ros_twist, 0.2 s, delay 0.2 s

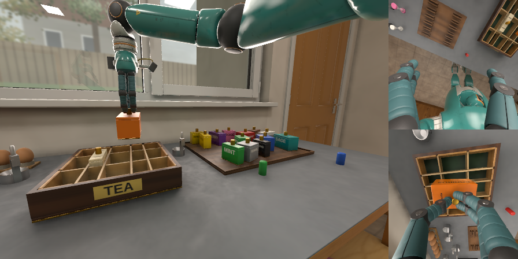R 602 -243 202, 3 -1 -100, -91 42 -3, 3, tips 0 -10 145, 12 8 146, -12 12 147. L 486 145 416, 0 0 -100, 0 -100 0, 126, tips 0 75 145, 12 -74 147, -12 -74 147. Base. Head -46 9. Camera 165 -67 205, 69 -71 -16, -72 -70 0

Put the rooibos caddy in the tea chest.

right_twist: {linear: {x: 0.008, y: 0.018, z: -0.044}, angular: {x: 0.00, y: 0.00, z: 0.00}}
right_gripper: {position: 0.000}
right_thumb: {thumb_x: 0.000, thumb_y: 0.000, thumb_z: 0.000}
right_index: {index_x: 0.000, index_y: 0.000, index_z: 0.000}
right_middle: {middle_x: 0.000, middle_y: 0.000, middle_z: 0.000}
left_twist: {linear: {x: 0.000, y: 0.000, z: 0.000}, angular: {x: 0.00, y: 0.00, z: 0.00}}
left_gripper: {position: 0.126}
left_thumb: {thumb_x: 0.000, thumb_y: 0.000, thumb_z: 0.000}
left_index: {index_x: 0.000, index_y: 0.000, index_z: 0.000}
left_middle: {middle_x: 0.000, middle_y: 0.000, middle_z: 0.000}
cmd_vel: {linear: {x: 0.000, y: 0.000}, angular: {z: 0.00}}
head: {pan: 0.00, tilt: 0.00}
